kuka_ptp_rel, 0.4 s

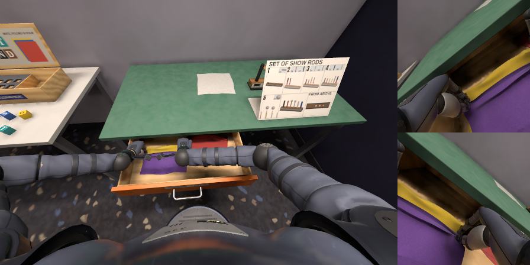R joints 47 8 -94 85 1 -75 94, 491 71 700, 14 4 -99, 99 2 14, 0, tips 15 37 125, 22 48 125, 5 48 126, -13 47 122, -27 49 109. L joints 65 58 -118 105 -6 -45 111, 486 283 700, 14 -2 -99, -99 -3 -14, 0, tips 15 -36 126, 21 -49 125, 4 -49 126, -13 -47 121, -27 -49 110. Torso joints 678. Base. Head -3 54. Camera 123 -3 1379, 58 -3 -81, -5 -100 0

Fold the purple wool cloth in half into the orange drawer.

R: PTP_REL {A1 2.47, A2 1.51, A3 1.99, A4 8.15, A5 7.16, A6 -6.70, A7 -2.67}
L: PTP_REL {A1 6.63, A2 4.71, A3 -2.09, A4 8.41, A5 10.24, A6 -1.49, A7 -7.89}
